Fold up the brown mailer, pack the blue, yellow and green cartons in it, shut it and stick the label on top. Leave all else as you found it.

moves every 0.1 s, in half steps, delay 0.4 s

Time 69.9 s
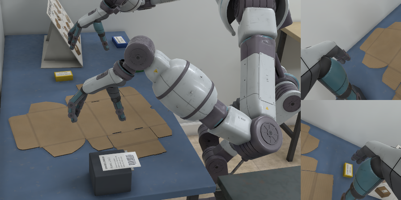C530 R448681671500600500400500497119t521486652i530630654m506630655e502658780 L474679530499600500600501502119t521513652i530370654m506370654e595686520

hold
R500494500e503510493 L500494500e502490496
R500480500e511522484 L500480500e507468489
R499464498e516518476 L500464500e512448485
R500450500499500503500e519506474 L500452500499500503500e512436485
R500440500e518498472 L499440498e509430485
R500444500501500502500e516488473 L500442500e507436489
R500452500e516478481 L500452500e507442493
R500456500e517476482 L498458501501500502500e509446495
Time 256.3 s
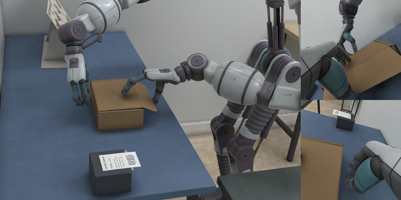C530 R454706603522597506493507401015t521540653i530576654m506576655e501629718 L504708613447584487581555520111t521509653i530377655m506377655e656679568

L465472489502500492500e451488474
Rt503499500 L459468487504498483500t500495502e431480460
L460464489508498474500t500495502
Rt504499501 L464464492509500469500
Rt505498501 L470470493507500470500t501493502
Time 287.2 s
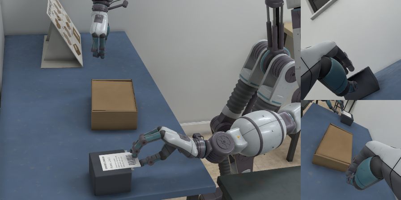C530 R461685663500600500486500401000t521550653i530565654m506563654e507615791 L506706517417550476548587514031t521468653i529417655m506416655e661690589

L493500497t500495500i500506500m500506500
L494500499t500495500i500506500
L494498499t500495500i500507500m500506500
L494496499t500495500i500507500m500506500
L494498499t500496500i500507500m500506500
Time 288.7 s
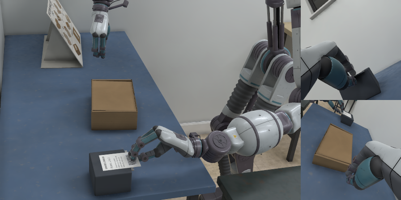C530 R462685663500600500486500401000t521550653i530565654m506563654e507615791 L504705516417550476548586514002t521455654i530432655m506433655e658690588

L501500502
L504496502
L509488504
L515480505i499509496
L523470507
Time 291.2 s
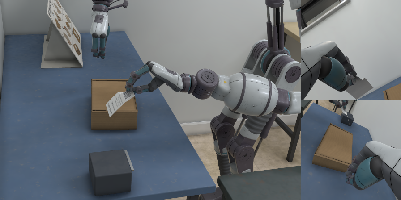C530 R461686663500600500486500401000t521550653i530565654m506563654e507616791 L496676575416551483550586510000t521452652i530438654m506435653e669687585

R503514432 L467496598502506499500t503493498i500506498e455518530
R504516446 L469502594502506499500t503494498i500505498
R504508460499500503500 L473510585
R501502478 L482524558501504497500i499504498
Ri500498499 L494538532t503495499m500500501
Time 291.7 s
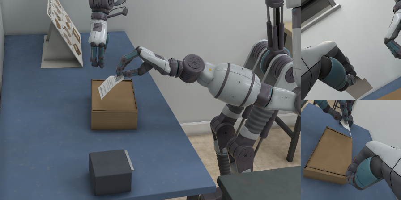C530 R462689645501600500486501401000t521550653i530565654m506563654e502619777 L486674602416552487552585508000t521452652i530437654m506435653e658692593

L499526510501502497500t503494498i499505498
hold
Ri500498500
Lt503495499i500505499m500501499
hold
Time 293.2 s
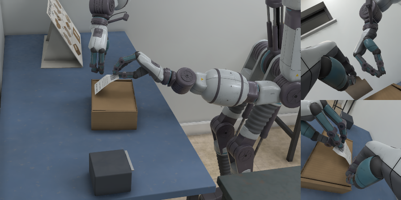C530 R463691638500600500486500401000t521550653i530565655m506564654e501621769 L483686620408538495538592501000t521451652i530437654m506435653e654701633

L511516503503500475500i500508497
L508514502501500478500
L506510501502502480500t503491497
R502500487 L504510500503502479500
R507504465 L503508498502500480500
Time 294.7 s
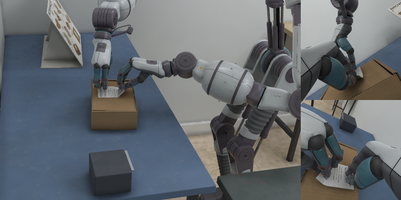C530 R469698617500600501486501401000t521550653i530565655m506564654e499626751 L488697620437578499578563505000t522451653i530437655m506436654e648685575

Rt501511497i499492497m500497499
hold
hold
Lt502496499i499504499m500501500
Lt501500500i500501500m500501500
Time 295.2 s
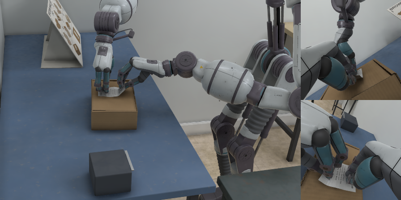C530 R470701617500600500486500401000t521550653i530564655m506562654e500627750 L488697620437578499578563505000t522451652i530437655m506435654e648684576

Lt500501500i500499500m500499500
Li500499500
Lt500501500m500498500
Li500499500m500498500
Lt500505500i500495499m500495500
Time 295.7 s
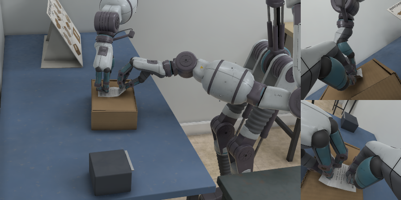C530 R470701617500600500486500401000t520551653i529564654m506562654e500627750 L489697620437578499578563505000t522452653i530437655m506434654e648684576

Lt500511500i500488499m500491500
Lt500516500i500485500m500489501
Lt500516500i500487501m500490501
Lt500513499i500493500m500494500
Lt499510500
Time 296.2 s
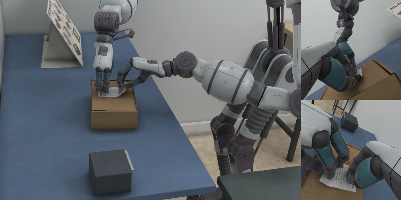C530 R470701617500600500486500401000t520551653i529564654m506562654e500627750 L488697620437578499578563505004t522456653i530433654m506430654e648685576

L514498500500502500500
L537496503497504499500t499504501
L560494494493506497500
L572488476491508496500t500500501e558452438
R508520502 L564482448491508496500t500497500e553430415
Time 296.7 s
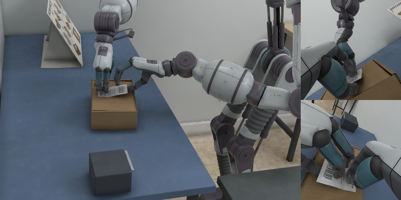C530 R470701617500600500486500401000t520551653i529564654m506562654e500627750 L489697621437578499577563505034t522473652i530418654m506418654e648685576

R525516503 L540478416491510496500t500493500e539412403
R543514504 L523478396490510495500t500493500e527398399
R554514507 L521478393490510495500t500494500e523390404
R557514509 L522478395491508496500e525388414
R557512509 L522478395491508496500e525388426
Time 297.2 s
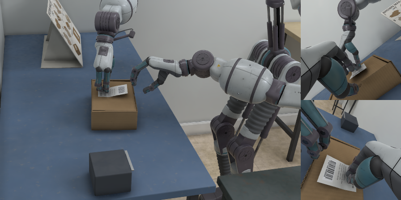C530 R471701617499600500486500401000t519552653i529564654m506562654e499628751 L505693614439579497579561496034t521473653i530418654m506418654e661675564

R552510501 L523480396491508496500e524388436
R544510487t503509497 L521480400491508496500e522392444
R522510475 L518484411492508495500e516406457
R492508472t503508497 L515490429493506497500e511430472
R466508476t503509497 L508492455496502498500e507456484
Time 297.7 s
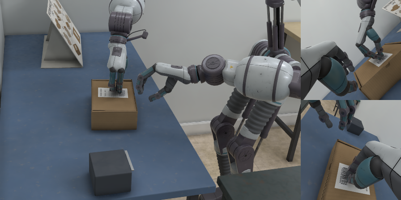C530 R484701618499600500486499401000t519552653i529564654m506562654e501629755 L512687585441581495580557483027t521466653i530418654m506418654e669646540

R454508486t503510497 L502500480
R446510493 L498502497499500498500
R446510496 L499504503
R445510499
R446512500
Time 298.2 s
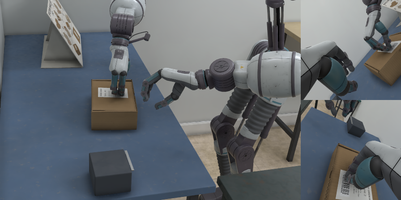C530 R484701612500600500486500401000t520551652i529564654m506562654e500630750 L516683566443582493580554476027t521466653i530418654m506418654e673624530

R454512512
R468512532e499494522
R479514550t502509497i500492497e501494539
R486514558
R502514553
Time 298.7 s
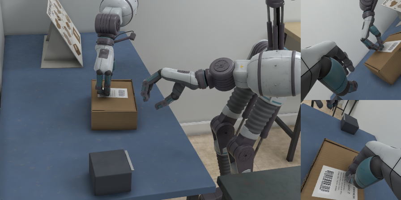C530 R470701611500600500486500401000t521552653i529564654m506562654e500629745 L516683566443582493581554476027t521466653i530418654m506418654e673623529

R522514543
R538514528
R548514517
R554512511
R556512510e504504518
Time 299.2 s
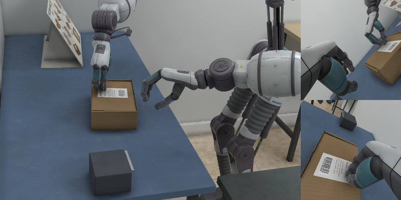C530 R467701622500600499486499401000t520552652i530564655m506562654e500627754 L516684567443582493581554476027t521466653i530418654m506418654e673623529

R556510507
R554510507
R540496508
R521472508t502506498i500494498m500499500
R507450519500506500500t501500499i500499499m500501500
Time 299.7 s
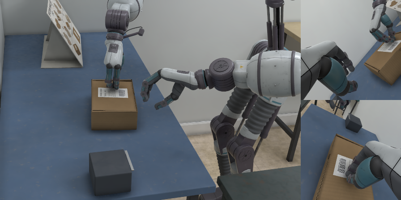C530 R480701626499600499486499401000t520552652i530564654m506562654e502628762 L516684566443582493581554476027t521466653i530418654m506418654e673623529

R505442542500516500500
R508450563501524497500
R511462575501530497500t501501500i500498500e519482573
R512472580500532500500
R510472581500532500500
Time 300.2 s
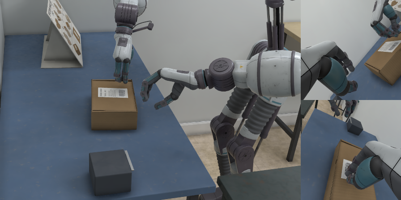C530 R487694629499600500482499402000t520551652i530564654m506563654e502627767 L516683566443582493581554476027t521466653i530418654m506418654e673623529

R511474578502532499500
R510474574502530499500
R509480565502526499500
R507484552502520499500
R505490535502514499500e511488526
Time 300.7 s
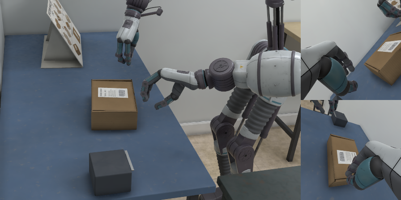C530 R490683650500600499455499411000t520550652i530564655m506563654e508623787 L516684566443582493581554476027t521466653i530418654m506418654e673623529

hold
R501500502
hold
hold
hold
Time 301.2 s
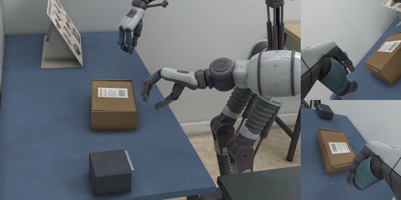C530 R492678664500600499438499421000t520550652i530564655m506563654e515621801 L516684567443582493581554476027t521466653i530418654m506418654e673623529

hold
L503502501
hold
hold
L500502500
Rt502503500i499498499
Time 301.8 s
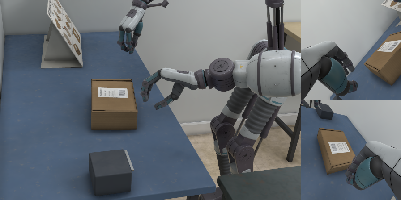C530 R492679664500600500438500421000t520550652i530564655m506563654e515621801 L516684566443582493581554476027t521466653i530418654m506418654e673623529

hold
Rt501497500i500504500m500506501
Rt501486501i501517502m500515502
Rt501480500i500518501m500519500
Rt501483500i500517499m500516499
Rt500491500m500510500
hold
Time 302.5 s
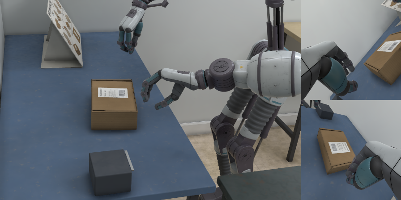C530 R492679664500600500438500421000t520549653i530567655m506567654e515621801 L516684566443582493581554476027t521466653i530418654m506418654e673623530

Ri500501500
hold
hold
hold
hold
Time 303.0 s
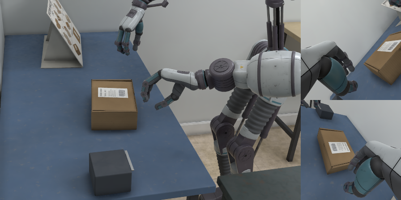C530 R492679664500600500438500421037t521529653i530587654m505586655e515621801 L516684566443582493581554476027t521466653i530418654m506418654e673623530

hold
hold
hold
hold
hold
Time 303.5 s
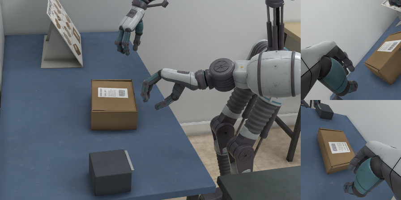C530 R492679664500600500438500421037t521529653i530587654m505587655e515621801 L516684566443582493581554476027t521466653i530418654m506418654e673623530

hold
hold
hold
hold
hold
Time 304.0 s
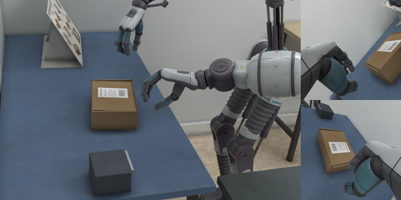C530 R492679664500600500438500421037t521529653i530587654m505587655e515621801 L516684566443582493581554476027t521466653i530418654m506418654e673623530

done
